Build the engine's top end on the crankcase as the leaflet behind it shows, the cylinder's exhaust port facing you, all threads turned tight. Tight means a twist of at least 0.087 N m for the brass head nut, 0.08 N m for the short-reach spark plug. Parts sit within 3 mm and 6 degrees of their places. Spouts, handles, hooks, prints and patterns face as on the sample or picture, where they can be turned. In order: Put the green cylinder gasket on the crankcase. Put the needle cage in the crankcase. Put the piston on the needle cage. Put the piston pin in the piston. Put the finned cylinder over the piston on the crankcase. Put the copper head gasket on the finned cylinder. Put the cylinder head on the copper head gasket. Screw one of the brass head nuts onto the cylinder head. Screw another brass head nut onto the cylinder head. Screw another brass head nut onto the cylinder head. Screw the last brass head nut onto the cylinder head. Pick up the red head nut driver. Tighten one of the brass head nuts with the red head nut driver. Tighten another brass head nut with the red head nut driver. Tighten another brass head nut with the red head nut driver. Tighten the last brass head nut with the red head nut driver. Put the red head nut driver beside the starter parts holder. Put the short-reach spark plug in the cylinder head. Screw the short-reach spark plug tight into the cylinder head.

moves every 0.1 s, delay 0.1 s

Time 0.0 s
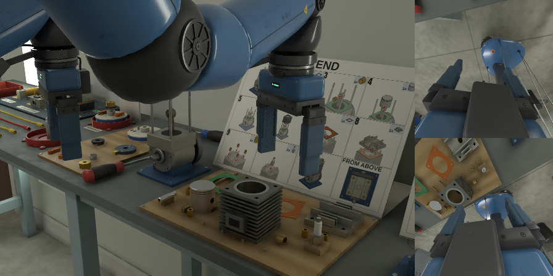C519 R527564412500600500546500411094e486512344 L440564427500600500546500411094e388528370

hold
R500500495
R500500488501500499500
R500499475501500498500
R499500459501500496500
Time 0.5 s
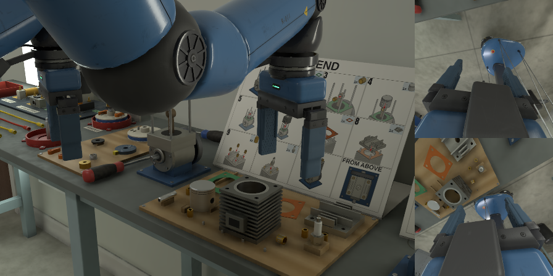C519 R527564408501600501546500411094e485513342 L440564427500600500546500411094e388528371

R499500449502500495500
R499500443503500495500
R499500442502501495500
R499500443502501495500
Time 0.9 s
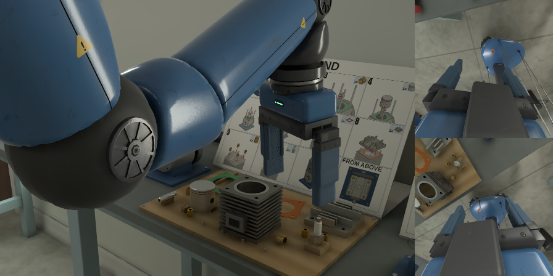C519 R527564385508600505546500411094e477525324 L440564427500600500546500411094e388528371

R500500449502500496500
R500500457501500497500
R500500469500500497500
R500500481500500498500
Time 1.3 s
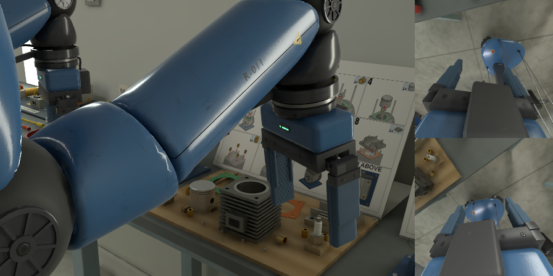C519 R526563366513599508546501411094e467531306 L440564427500600500546500411094e388528371

R500500490
hold
hold
hold
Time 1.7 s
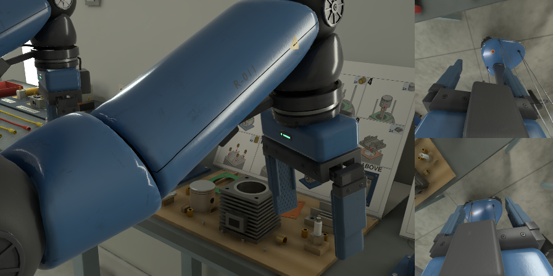C519 R526564361515599508546500411094e464531303 L440564427500600500546500411094e388528371

B502503505
B508512517
B516524533
B523534548
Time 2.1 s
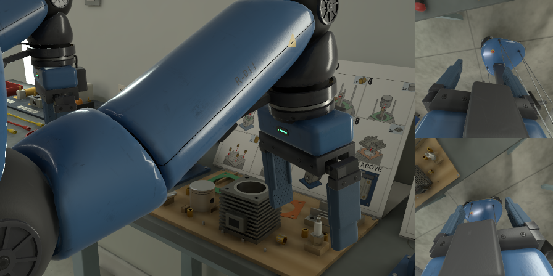C519 R526563365515599509547500412094e465531306 L438563429500600500548500412094e388528372

B527542559
B530547565
B530548567
B528545564
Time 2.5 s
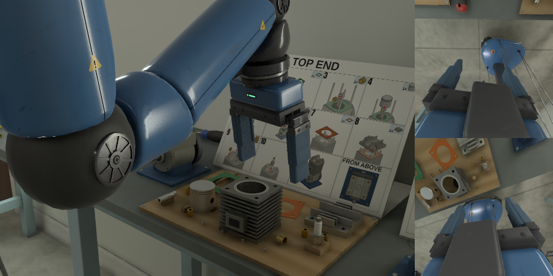C519 R519564412513599511564500423094e470531337 L420564458500600500564500423094e383528388

B524539556
B519531545
B513520531
R501500497501500500500 B506509514
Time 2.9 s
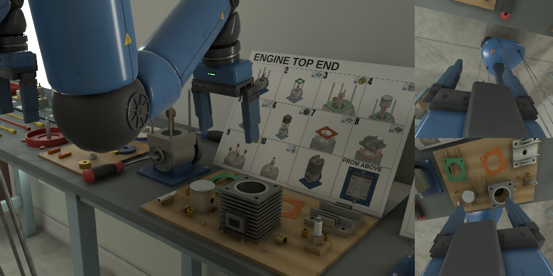C519 R505564447511599512575499434094e470531368 L400564477500600499576499435094e375528403

R502500496
hold
hold
hold
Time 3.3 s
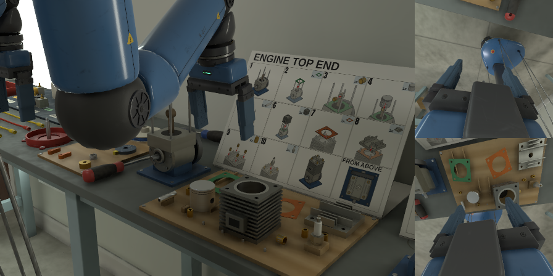C519 R505564448511598513576500435094e469531371 L400564476500600500576500436094e373528405

hold
hold
hold
hold
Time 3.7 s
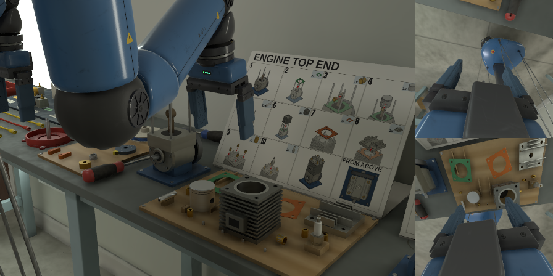C519 R504564450511599513576500435094e469531371 L399564477500600500576500436094e373528405

hold
R500504504500501500497 L505499505502502497460
R500511514499503500500 L511499514504504494460
R499521527498505500500 L520499526505507492460
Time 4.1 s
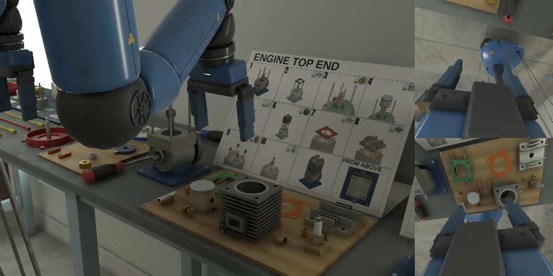C519 R505565450511599513575500434094e469531372 L401564478503600502575499434094e374528405

R499529537497507500500 L529499537504510489500
R500533542497508500500 L535498544504513487460
R500534542498508500500 L538497547505514486460
R499530537498507500500 L539496547506514485471
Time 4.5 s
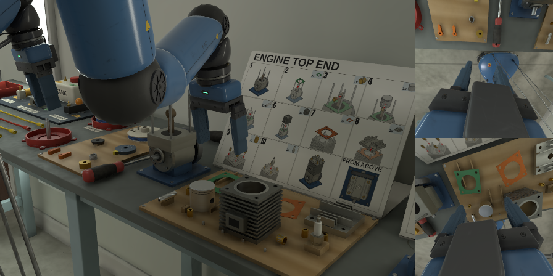C519 R504576464512599507569497428091e473529385 L412563493518598506565493424053e378531417

R499523530499506499500 L539495546507514485500
R500515520499504499500 L538495546509513485500
R500509511500502500500 L538495547510512485500
R500504505 L538495546510512486500
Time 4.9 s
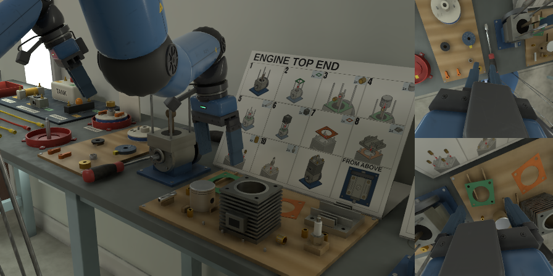C519 R504588478514599503562494422091e475523399 L431562516544589510543490410024e384532434

R500501502 L536495543511511487500
L531496537510509489500
L524497529508507491500
L516497519506505493500
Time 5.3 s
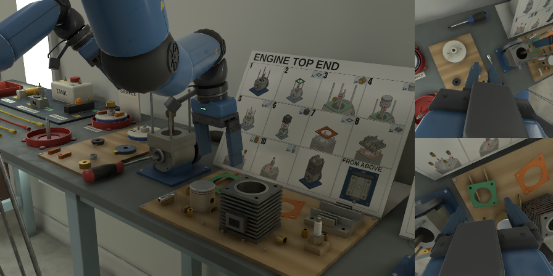C519 R504588479513599503562494421091e476522400 L446560534561578514527497404024e388530449

L509498511504502496500
L503499505
L501500501
hold
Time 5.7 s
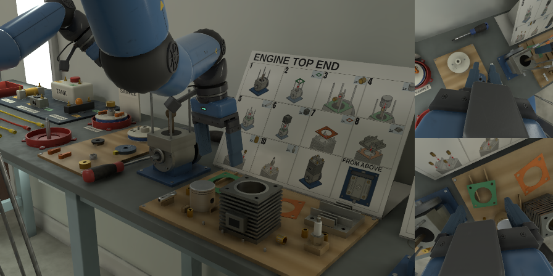C519 R504588479513599504562494421091e476522400 L449559539565574516524500403024e389529454

L500500499500501500500
hold
hold
hold
hold
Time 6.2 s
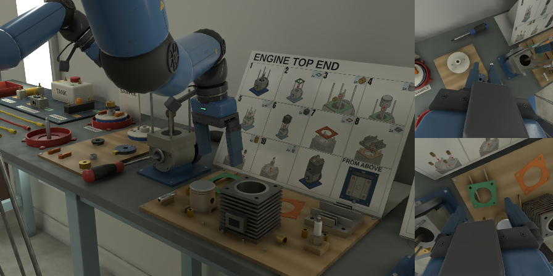C519 R504588479513599504562494421091e476522400 L449559539565574515523500403024e389529454

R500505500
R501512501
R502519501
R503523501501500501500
